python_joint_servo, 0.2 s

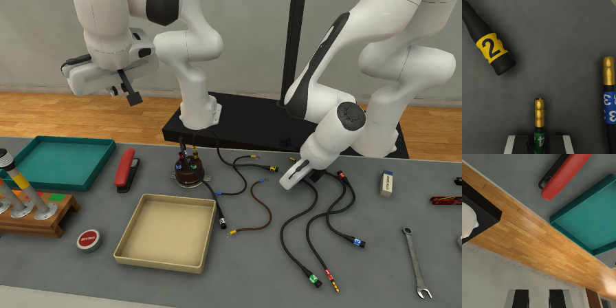R joints 20 -15 -11 126 -20 88 -40, 476 -360 1121, -25 -34 -91, 81 -59 0, 15. L joints 14 7 23 152 45 26 -125, 379 106 837, -17 -30 -94, -87 50 0, 16. Camera 972 89 1440, -70 -23 -67, -28 96 -3
right.servo_j([0.357, -0.255, -0.192, 2.190, -0.344, 1.531, -0.694])
right.gripper.move(0.015)
left.servo_j([0.237, 0.124, 0.394, 2.660, 0.782, 0.446, -2.189])
left.gripper.move(0.016)

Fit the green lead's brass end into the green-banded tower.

left.servo_j([0.237, 0.126, 0.393, 2.658, 0.775, 0.450, -2.192])
left.gripper.move(0.000)
